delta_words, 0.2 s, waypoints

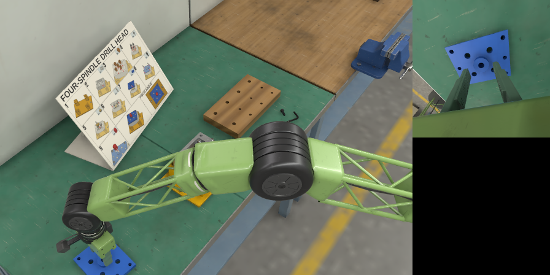R -279 1155 584, 0 100 0, -71 0 70, 48. Base. Camera 1202, 0 75 66, 100 0 0

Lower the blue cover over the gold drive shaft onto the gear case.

R down 22 B500500500
